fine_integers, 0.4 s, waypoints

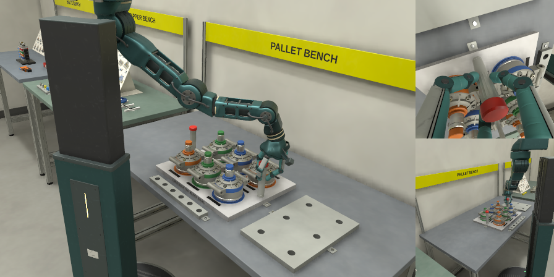R 132 -537 91, -6 27 -96, -26 92 28, 20, tips 0 -20 152, 16 9 152, -15 9 152. Base. Camera -1043 -757 764, 85 32 -41, 36 -93 2
13171,-53670,9129,4229,-30555,-4329,2041,0,-1977,15235,1577,911,15187,-1519,877,15204,0,0,0

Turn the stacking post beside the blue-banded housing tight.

13242,-53591,9229,7447,-29449,-4119,2383,0,-2221,15258,1690,968,15193,-1630,933,15208,7,1,-5
